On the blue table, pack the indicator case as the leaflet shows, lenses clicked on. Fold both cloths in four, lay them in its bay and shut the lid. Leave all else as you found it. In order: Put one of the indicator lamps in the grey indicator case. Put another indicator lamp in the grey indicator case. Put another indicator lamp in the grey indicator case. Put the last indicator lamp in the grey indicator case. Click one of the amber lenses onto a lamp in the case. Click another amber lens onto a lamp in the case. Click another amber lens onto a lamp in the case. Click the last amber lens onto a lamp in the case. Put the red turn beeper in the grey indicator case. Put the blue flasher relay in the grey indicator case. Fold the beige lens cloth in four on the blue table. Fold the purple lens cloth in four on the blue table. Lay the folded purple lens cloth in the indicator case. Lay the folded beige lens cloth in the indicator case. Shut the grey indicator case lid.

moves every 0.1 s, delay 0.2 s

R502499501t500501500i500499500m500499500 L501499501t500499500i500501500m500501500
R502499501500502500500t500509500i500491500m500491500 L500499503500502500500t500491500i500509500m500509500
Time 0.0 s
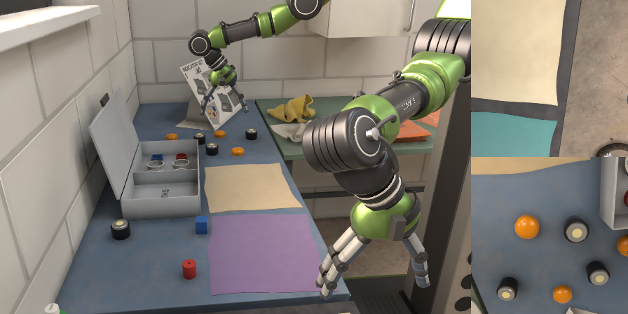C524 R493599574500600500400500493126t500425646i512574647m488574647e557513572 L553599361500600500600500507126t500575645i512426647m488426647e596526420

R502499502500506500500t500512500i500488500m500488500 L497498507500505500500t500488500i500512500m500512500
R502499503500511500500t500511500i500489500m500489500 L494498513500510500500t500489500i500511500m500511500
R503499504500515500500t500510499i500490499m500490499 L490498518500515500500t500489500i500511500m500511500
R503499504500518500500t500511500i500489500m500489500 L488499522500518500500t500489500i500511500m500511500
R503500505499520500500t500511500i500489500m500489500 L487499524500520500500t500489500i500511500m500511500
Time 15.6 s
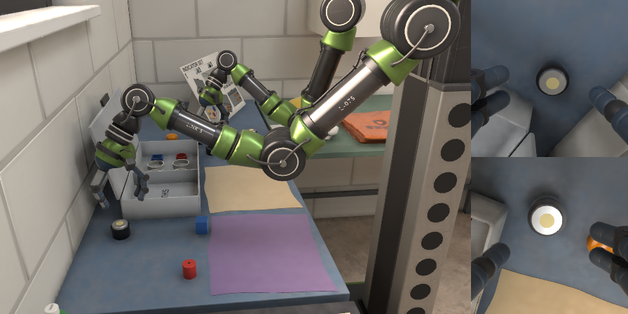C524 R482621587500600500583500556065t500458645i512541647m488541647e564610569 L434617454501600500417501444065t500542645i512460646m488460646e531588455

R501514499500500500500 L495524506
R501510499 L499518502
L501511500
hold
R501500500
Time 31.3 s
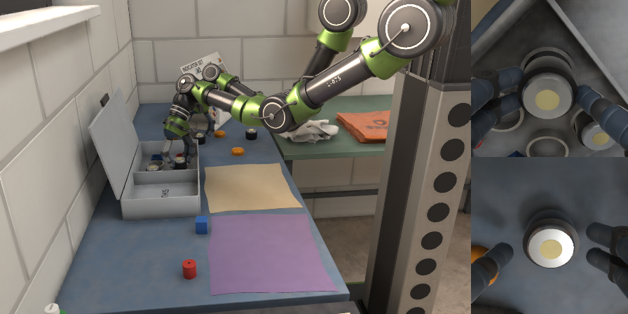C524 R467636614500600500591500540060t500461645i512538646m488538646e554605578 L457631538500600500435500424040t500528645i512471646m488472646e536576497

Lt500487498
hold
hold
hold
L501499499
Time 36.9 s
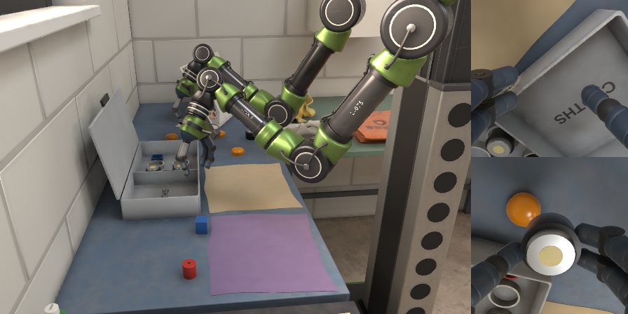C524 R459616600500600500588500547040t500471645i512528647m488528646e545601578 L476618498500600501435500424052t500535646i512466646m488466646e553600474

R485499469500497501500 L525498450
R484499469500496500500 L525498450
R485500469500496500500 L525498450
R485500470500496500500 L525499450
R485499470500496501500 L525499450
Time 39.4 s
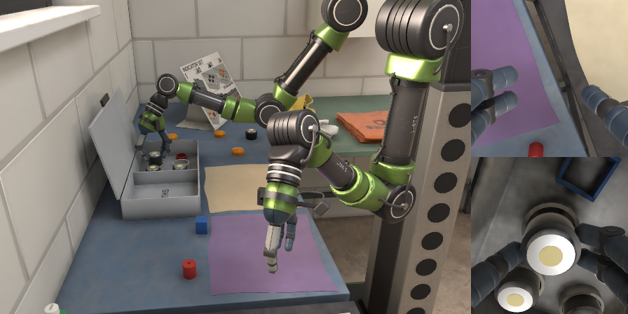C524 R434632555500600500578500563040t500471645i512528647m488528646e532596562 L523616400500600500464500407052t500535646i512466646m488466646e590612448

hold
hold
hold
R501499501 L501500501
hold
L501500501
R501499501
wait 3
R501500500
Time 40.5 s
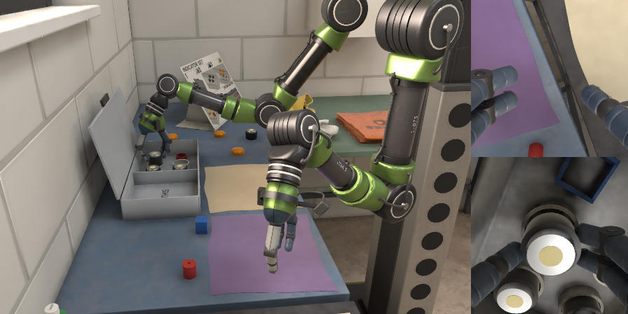C524 R434632555500600500578500563040t500471645i512528647m488528646e532596562 L523616400500600500464500407052t500535646i512466646m488466646e591612448

R501502500
R501503500
R501504500
R501504500
R501504500
R501504500
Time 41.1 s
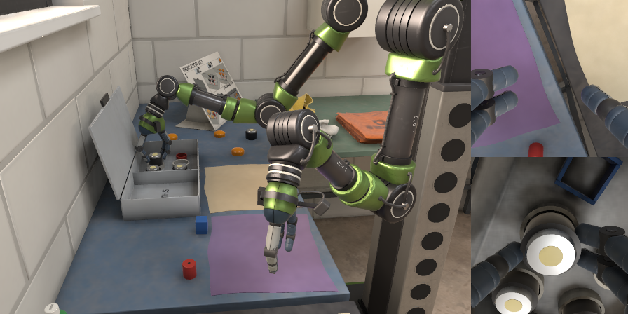C524 R434634555500600500578500563040t500471645i512528647m488528646e533597562 L523616400500600500464500407052t500535646i512466646m488466646e591612448

R501504500
R501504500
R501504500
R501504500
R501504500
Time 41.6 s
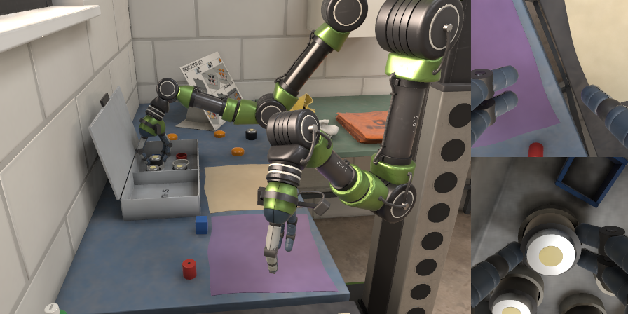C524 R434636555500600500578500563040t500471645i512528647m488528646e533597562 L523616400500600500464500407052t500535646i512466646m488466646e591612448

hold
R501499500
hold
hold
hold
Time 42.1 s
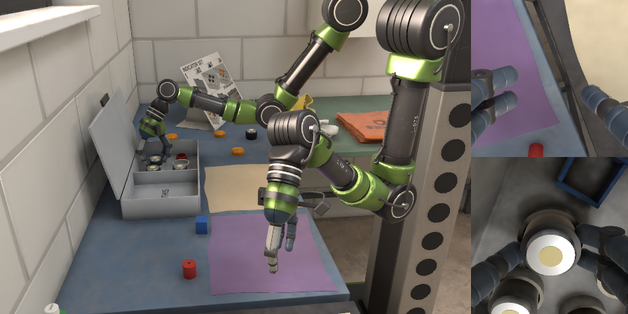C524 R434636555500600500578500563040t500471645i512528646m488528646e533597562 L523616400500600500464500407052t500535646i512466646m488466646e591612448

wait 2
Rt500513497i500489498
Rt500506499i500495499m500495499
Rt500499500i500501500m500501500
Rt500498500i500502500m500502500
Rt500497500i500503500m500503500
Rt500497500i500504500m500504500
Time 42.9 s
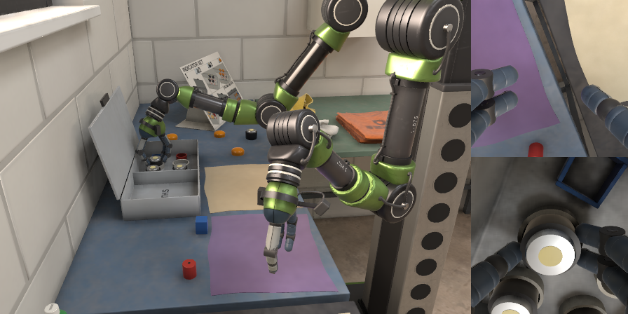C524 R434636555500600500578500563045t500468645i512531647m488530646e533597562 L523616400500600500464500407052t500535646i512466646m488466646e591612448

hold
Rt500498500
Rm500502500
Rt500499500
hold
Rt500499500
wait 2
R501490501
R501479501
R502465501
R504458503500500499500
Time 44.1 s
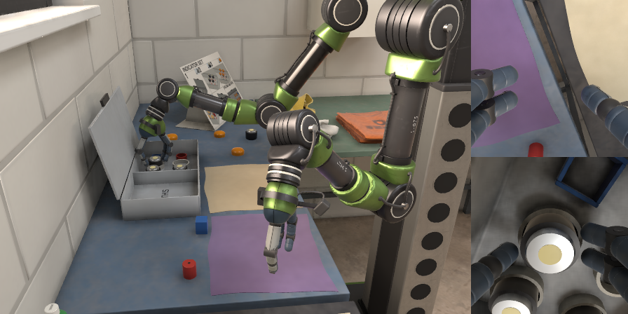C524 R434635555500600500578500563051t500465645i512533647m488534646e533597562 L523616400500600500464500407052t500535646i512466646m488466646e591612448

R514463511500502499500
R525476520500504499500
R535489528500506499500
R540496533500507500500
R542500535500508500500
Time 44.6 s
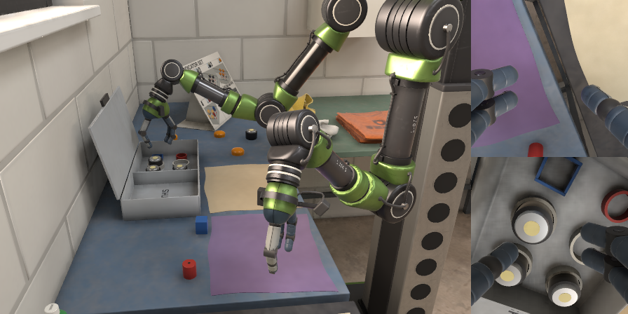C524 R440621560500600500579500561051t500465645i512533647m488534646e533597563 L523616400500600500464500407052t500535646i512466646m488466646e591612448

R543501535500508500500
R543501535500508499500
R542501535501507499500
R542501535501507499500
R543500535500507499500
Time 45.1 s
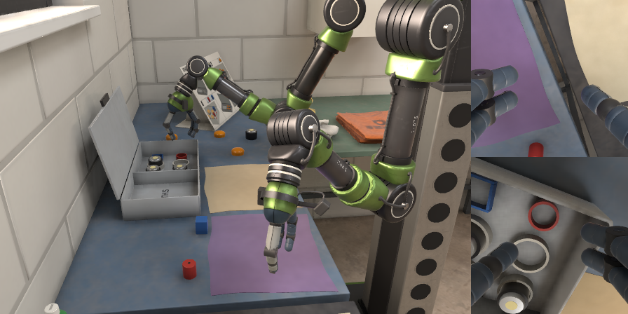C524 R460621577500600500587500550051t500465645i512534647m488534646e550605568 L523616400500600500464500407052t500535646i512466646m488466646e590612448

R543500535500508499500
R543500535500508500500
R543501534501507500500
R543501534501507499500
R543501534500507499500
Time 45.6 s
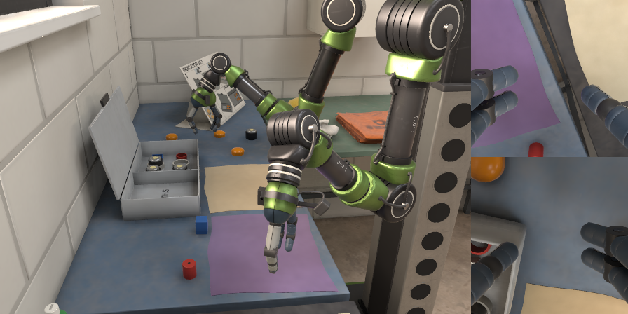C524 R477621591500600500591500541051t500465645i512534647m488534646e560609569 L523616400500600500464500407052t500535646i512466646m488466646e590612448

R543500535500508499500
R543500535500508500500
R543501535500508500500
R542501535501507500500
R543501535501507499500
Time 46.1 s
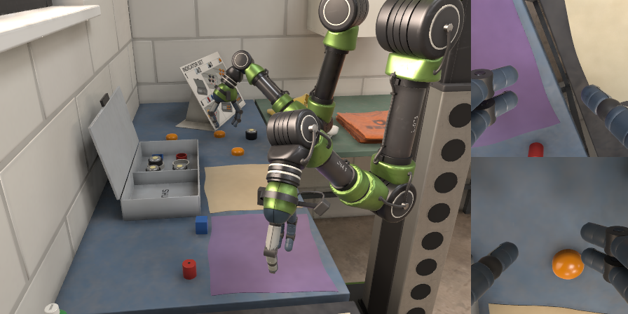C524 R498622608500600500596501529051t500465645i512534647m488534646e573611569 L523616400500600500464500407052t500535646i512466646m488466646e590612448

R542500535501507499500
R541501533500507499500
R535505527500506499500
R526510521500505499500
R515514511
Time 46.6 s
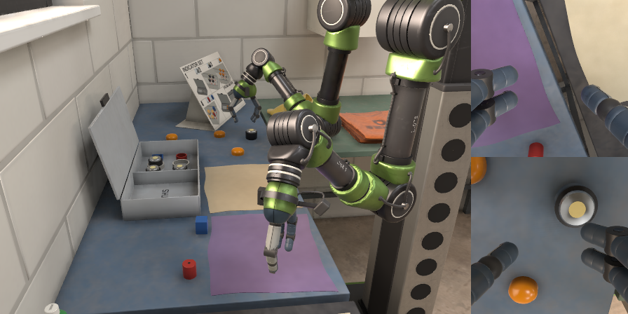C524 R515623623500600500598500518051t500465645i512534647m488534646e578612568 L523616400500600500464500407052t500535646i512466646m488466646e590612448

R507515505
R503510501501500500500
hold
hold
hold
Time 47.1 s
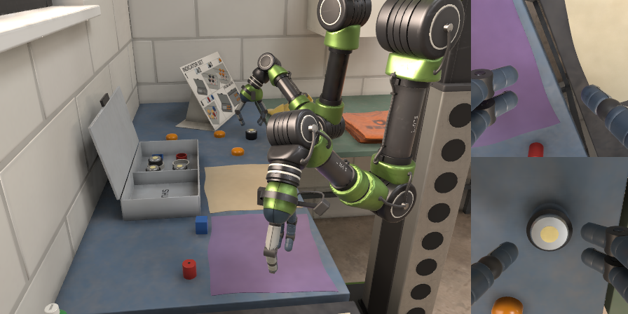C524 R519628626501600500599499516051t500465645i512534647m488534646e580612566 L523616400500600500464500407052t500535646i512466646m488466646e590612448

R500502500t500496500i500504500m500504500
R500506500
R500510499
R500513499
R501515499
R501516499
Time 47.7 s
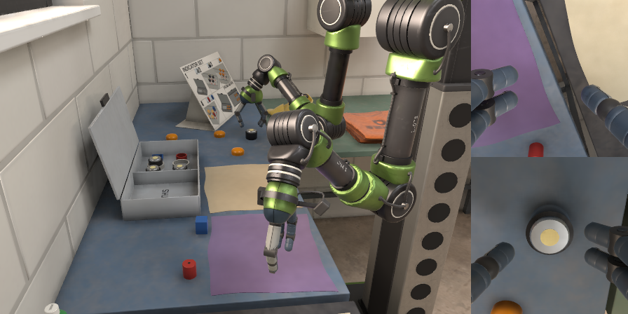C524 R519630626501600500599499516058t500462645i512537647m488537646e581612565 L523616400500600500464500407052t500535646i512466646m488466646e590612448

R501514500
R501512500500500501500
R500509500
R501506499
hold
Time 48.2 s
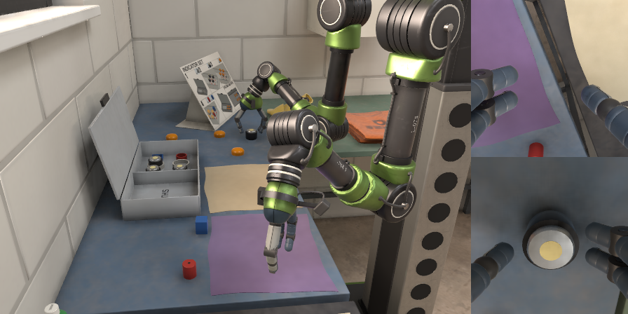C524 R519637625500600500599500516059t500461645i512537646m488537646e583612563 L523616400500600500464500407052t500535646i512466646m488466646e590612448

R501501500
hold
hold
hold
Rt500505500i500495500m500495500
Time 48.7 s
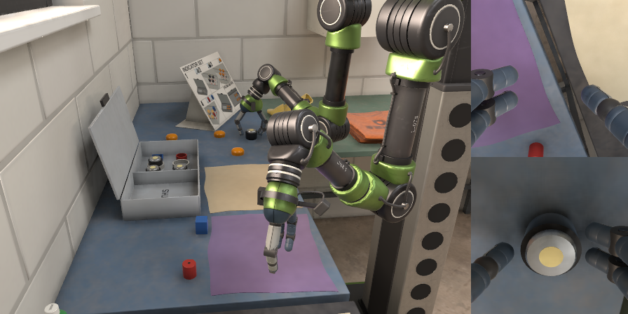C524 R519638625500600500599500516059t500461645i512537646m488537646e583612562 L523616400500600500464500407052t500535646i512466646m488466646e590612448

hold
Ri500495500
Rt500505500i500495500m500495500
Ri500495500m500495500
Rt500504500i500495500
Rt500504500i500495500m500495500
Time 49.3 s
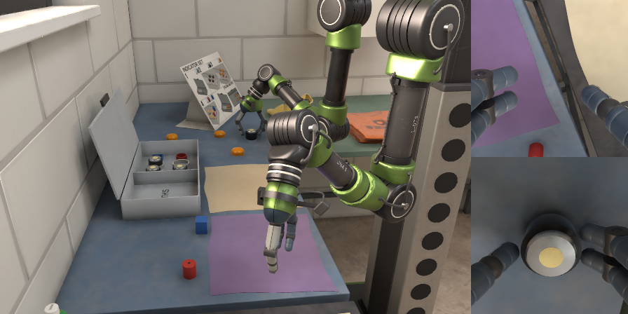C524 R519638625500600500599500516047t500467645i512531647m488532646e583612562 L523616400500600500464500407052t500535646i512466646m488466646e590612448

Rt500499500i500501500m500495500
Rt500503499i500497499m500498499
Rt500509498i500493498m500494499
Rt500516496i500489497m500491498
Rt500516496i500489497m500489497
Ri500488497m500488497
Ri500487497
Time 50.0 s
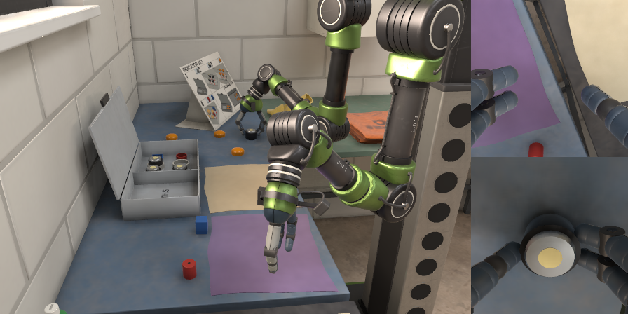C524 R519638625500600500599500516041t500470645i512528646m488528646e583612562 L523616400500600500464500407052t500535646i512466646m488466646e590612448

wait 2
R501490499
R501479499
R500465500
R499456499
R494457493500499500500
R487466485500497499500
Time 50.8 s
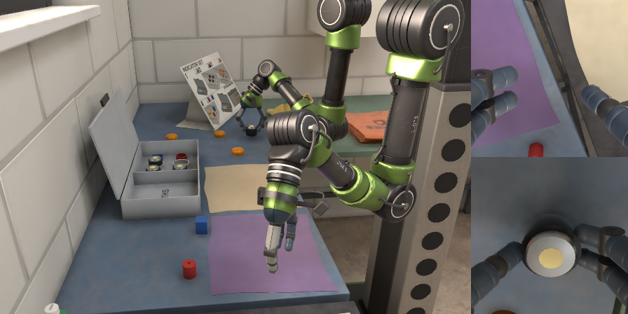C524 R519630625500600500599500516040t500471645i512528646m488528646e580612566 L523616400500600500464500407052t500535646i512466646m488466646e590612448

R478479475500495499500
R471489468500493500500
R467495463499492500500
R466497462499492500500
R465497461499492500500
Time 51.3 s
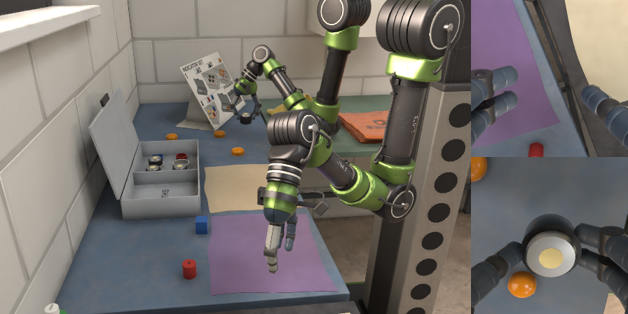C524 R510619616500600501597499522040t500471645i512528646m488528646e576612568 L523616400500600500464500407052t500535646i512466646m488466646e590612448

R465497461500492501500
R465497461500491501500
R465497461500491501500
R465497461499491501500
R465497462499492501500
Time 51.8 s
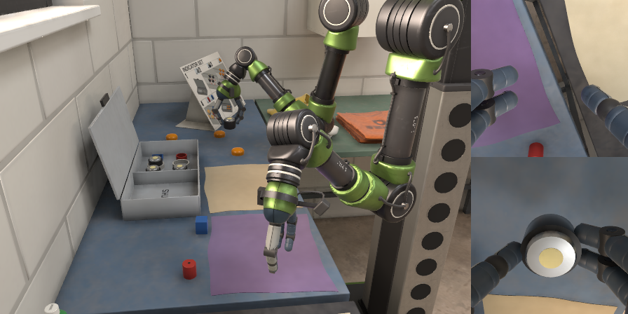C524 R496618601501600501594499533040t500471645i512528646m488528646e572611568 L523616400500600500464500407052t500535646i512466646m488466646e590612448

R465498462499490501500
R465498462500488501500
R466499461500486500500
R466499461500485500500
R465499461499485500500
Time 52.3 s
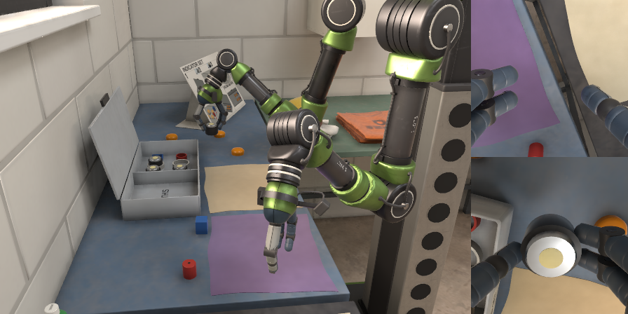C524 R480617584500600500588499547040t500471645i512528646m488528646e562609568 L523616400500600500464500407052t500535646i512466646m488466646e590612448

R465499461499485501500
R465499461499485501500
R467501463499485501500
R473510470499487501500
R481521478500491501500
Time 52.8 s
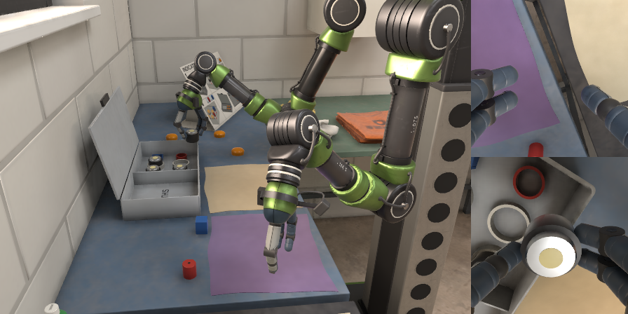C524 R463617566501600500575499566040t500471645i512528646m488528646e550605566 L523616400500600500464500407052t500535646i512466646m488466646e590612448

R490529488500495501500
R497533495
R501528499
R501521500
R501511500
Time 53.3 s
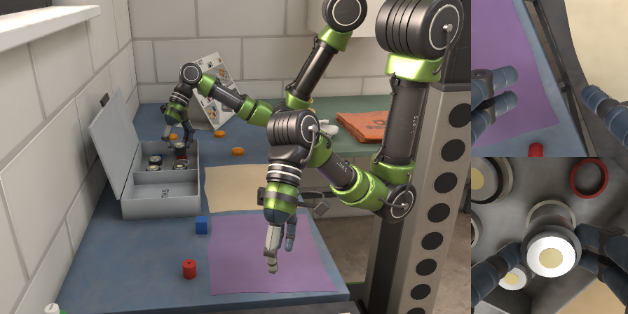C524 R455627557500600500566499575040t500471645i512528646m488528646e546604563 L523616400500600500464500407052t500535646i512466646m488466646e591612448

R501505501
hold
hold
hold
hold
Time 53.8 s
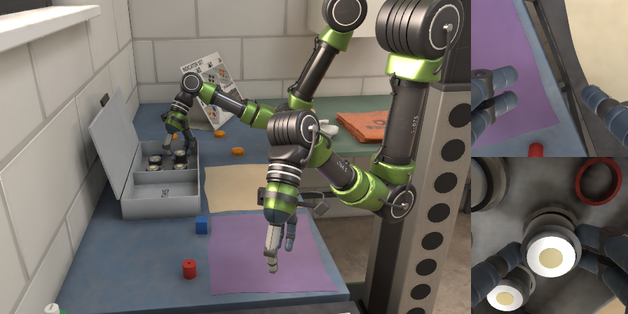C524 R455633557500600500566500575040t500471645i512528646m488528646e548605563 L523616400500600500464500407052t500535646i512466646m488466646e590612448

R502499500
R503500500
R503502500
R502503500
R501504500
R501504500
R501504500
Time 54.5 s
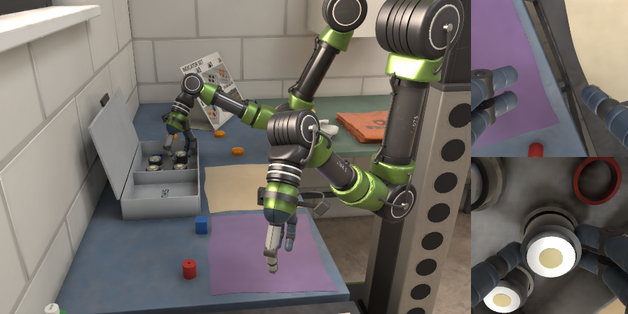C524 R456634557500600500566500575040t500471645i512528646m488528646e549605563 L523616400500600500464500407052t500535646i512466646m488466646e590612448

R501504500
R501505500
R501505500
R501504500
R501504500
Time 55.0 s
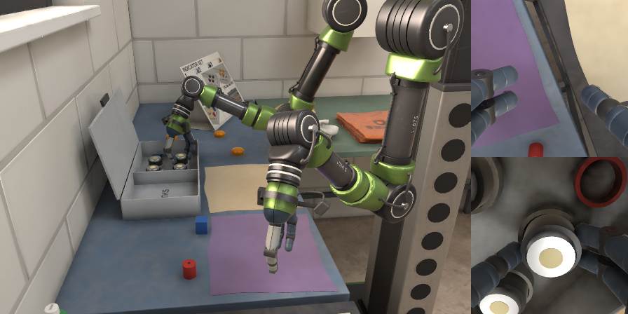C524 R456636557500600500566500575040t500471645i512528646m488528646e550606563 L523616400500600500464500407052t500535646i512466646m488466646e590612448

hold
hold
R501499500
hold
hold
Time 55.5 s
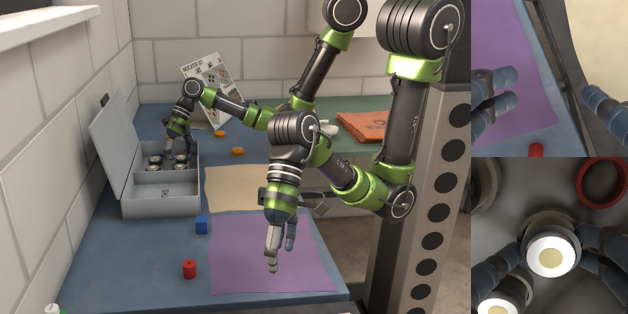C524 R456637557500600500566500575040t500471645i512528646m488528646e550606563 L523616400500600500464500407052t500535646i512466646m488466646e590612448

hold
Rt500512497i500490498m500489497
Rt500505499i500496499m500496499
Rt500499500i500501500m500501500
Rt500498500i500502500m500502500
Rt500497500i500503500m500503500
Rt500497500i500503500m500503500
hold
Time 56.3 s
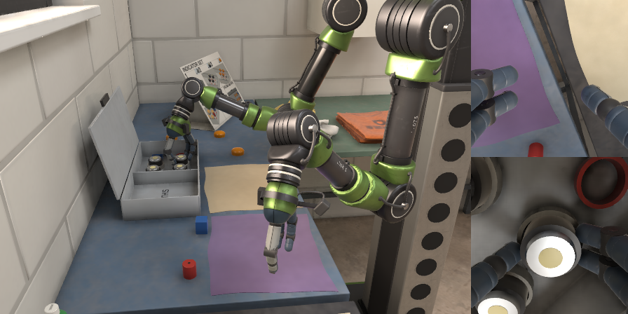C524 R456637557500600500566500575045t500468645i512530646m488530646e550606563 L523616400500600500464500407052t500535646i512466646m488466646e590612448

Ri500502500m500502500
Ri500502500m500502500
Rt500499500
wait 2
R501492500
R501482500
R500467501
R500459504500501500500
R499464515500506500500
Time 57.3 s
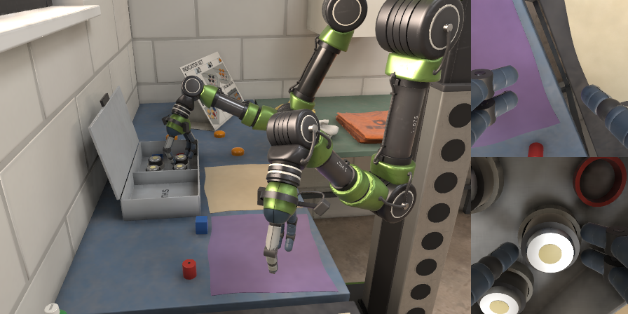C524 R456634557500600500566500575051t500466645i512533646m488533646e549605563 L523616400500600500464500407052t500535646i512466646m488466646e590612448

R498476527500511499500
R496489539500516499500
R495495546500518500500
R496500549500520500500
R496501550500520500500
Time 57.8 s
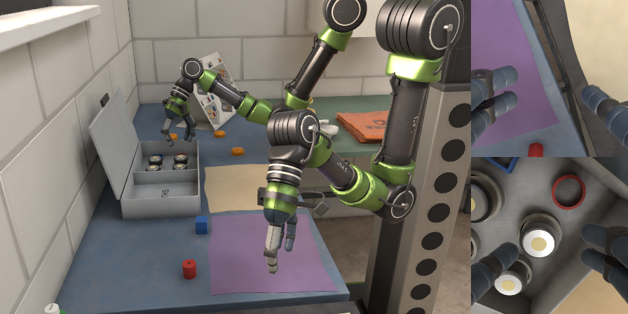C524 R455621567500600500576500566051t500466645i512533646m488533646e544603567 L523616400500600500464500407052t500535646i512466646m488466646e590612448

R496501550500520500500
R495501550501520500500
R496505546501519500500
R497510540501517500500
R498519527501511501500
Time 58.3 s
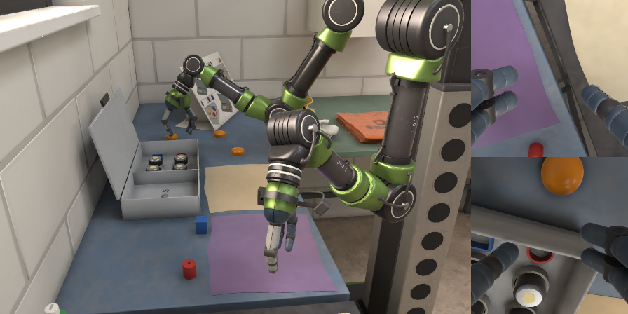C524 R452622587501600499591500542051t500466645i512533646m488533646e543602572 L523616400500600500464500407052t500535646i512466646m488466646e590612448

R500525514
R501526504
R501520500
R501511499500500500500
hold
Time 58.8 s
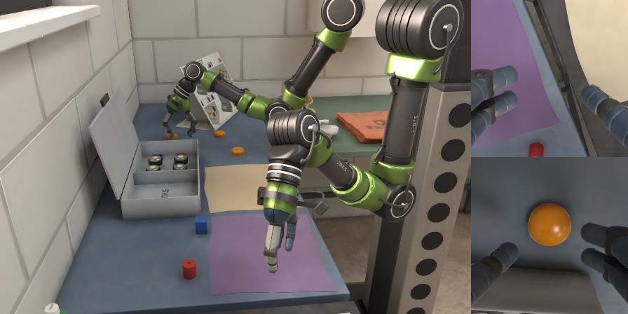C524 R451631599500600500596500528051t500466645i512534646m488533646e545602575 L523616400500600500464500407052t500535646i512466646m488466646e590612448

R501501500
hold
hold
R501501500t500496501i500503501m500503501
R501504500
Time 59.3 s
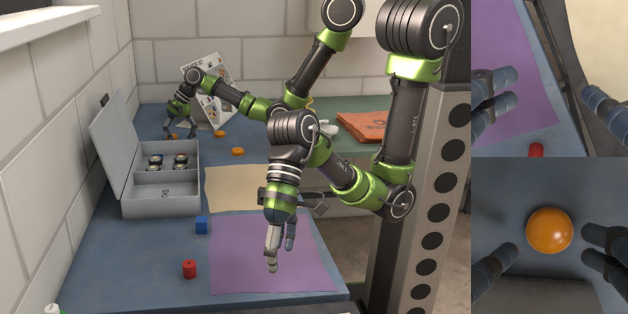C524 R451634599500600500596500528051t500466645i512534646m488533646e546603574 L523616400500600500464500407052t500535646i512466646m488466646e590612448

R501507499i500503500m500503500
R501510499
R500511499
R500512500
R501511500
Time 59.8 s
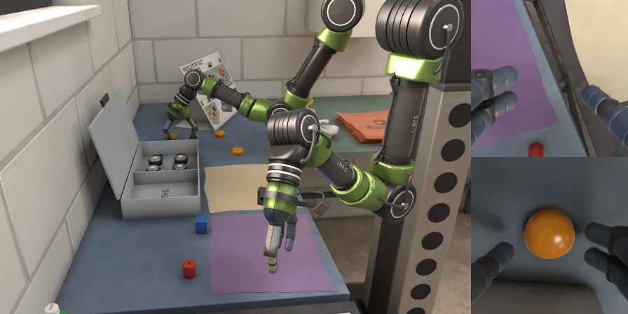C524 R451637599500600500596500528058t500462646i512537647m488537647e546603574 L523616400500600500464500407052t500535646i512466646m488466646e590612448

R501510500500500501500
R501507500
R501505499
hold
hold
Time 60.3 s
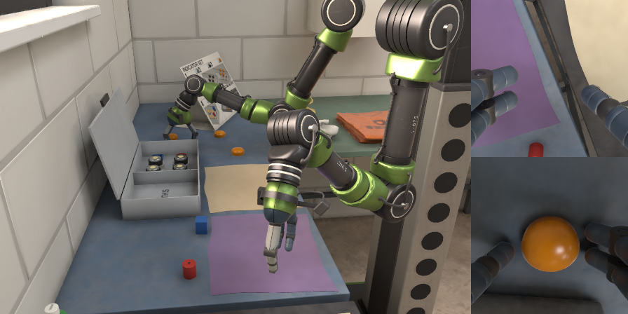C524 R451641599500600500596500528058t500462646i512537646m488537646e547603574 L523616400500600500464500407052t500535646i512466646m488466646e590612448

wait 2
Rt500504500i500496500m500496500
Rt500505500i500495500m500495500
hold
Rt500505500i500495500m500495500
Rt500505500i500495500m500495500
Rt500506500i500495500m500495500
